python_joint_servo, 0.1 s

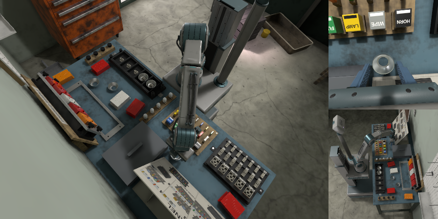R joints -21 26 17 95 -9 61 40, 488 285 41, 0 -1 -100, -1 100 -1, 60. Torso joints 368. Base. Camera 713 377 873, -36 -30 -88, -71 70 5
arm.servo_j([-0.373, 0.449, 0.291, 1.661, -0.152, 1.064, 0.700])
arm.gripper.move(0.060)
torso.move(0.368)
base.move(0.000, 0.000, 0.000)

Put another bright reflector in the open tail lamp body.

arm.servo_j([-0.370, 0.451, 0.292, 1.668, -0.149, 1.052, 0.697])
